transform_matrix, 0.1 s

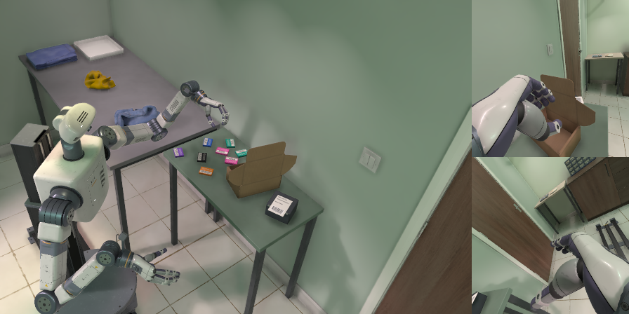R 502 -280 961, 77 58 -28, 60 -80 -2, 96, tips 15 -12 123, 21 106 124, 4 106 125, -13 107 122, -28 104 102. L 564 389 1134, 36 -56 -74, -90 0 -44, 35, tips 15 -23 124, 21 -72 125, 4 -73 125, -12 -74 122, -27 -76 109. Base. Camera 746 -1158 2242, -4 77 -64, 99 13 9
right matrix: 0.235 0.597 0.767 0.502 0.157 -0.802 0.577 -0.280 0.959 -0.015 -0.283 0.961; gripper: 0.096; thumb: 0.015 -0.012 0.123; index: 0.021 0.106 0.124; middle: 0.004 0.106 0.125; ring: -0.013 0.107 0.122; little: -0.028 0.104 0.102
left matrix: -0.247 -0.900 0.360 0.564 -0.826 0.001 -0.563 0.389 0.507 -0.437 -0.743 1.134; gripper: 0.035; thumb: 0.015 -0.023 0.124; index: 0.021 -0.072 0.125; middle: 0.004 -0.073 0.125; ring: -0.012 -0.074 0.122; little: -0.027 -0.076 0.109
base: 0.000 0.000 0.000

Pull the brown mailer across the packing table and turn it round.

right matrix: 0.235 0.597 0.767 0.502 0.157 -0.802 0.577 -0.280 0.959 -0.015 -0.282 0.961
left matrix: -0.336 -0.891 0.307 0.580 -0.858 0.155 -0.491 0.392 0.389 -0.428 -0.816 1.104; gripper: 0.038; thumb: 0.015 -0.020 0.124; index: 0.021 -0.073 0.125; little: -0.028 -0.076 0.109
